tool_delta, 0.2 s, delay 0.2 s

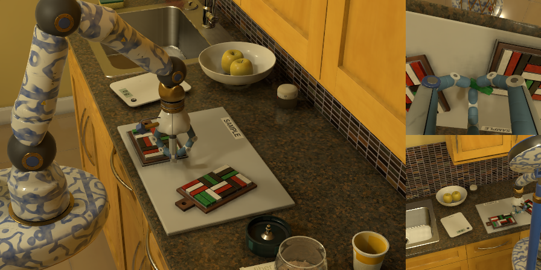R -81 1012 1459, 0 100 -1, 1 1 100, 15, tips 0 -15 132, 14 7 133, -14 7 133. Base. Camera 1056, 0 54 84, 100 1 0

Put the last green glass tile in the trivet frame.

R528534495499500534498t500500500i498500499m502500499 B500500500
